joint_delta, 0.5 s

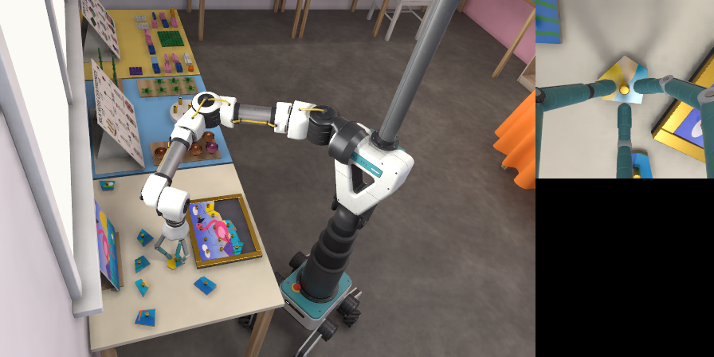R joints 84 59 -96 86 -94 77 58, 547 -330 41, -1 0 -100, -87 50 1, 21, tips 0 -17 199, 15 9 200, -15 8 200. Torso joints 330. Base. Camera 1061 312 1328, -58 -39 -72, -67 72 16

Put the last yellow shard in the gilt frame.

R499501500502496495501501t500500500i500500500m501500500 B500500500
